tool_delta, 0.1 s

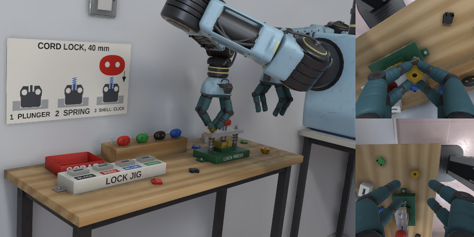R 311 218 1372, 0 100 0, 70 0 -71, 46, tips 19 -31 131, 19 31 131, -19 31 131, -19 -31 131. L 123 252 1247, 0 100 0, -96 0 -29, 7, tips 19 12 130, 19 -12 130, -19 -11 130, -19 11 130. Base. Camera 360, 2 19 98, 100 -9 0

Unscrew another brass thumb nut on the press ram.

R500500500500500500501t500500500i500500500m500500500r500500500 L500500497500500583499t500499500i500501500m500501500r500500500 B500500500
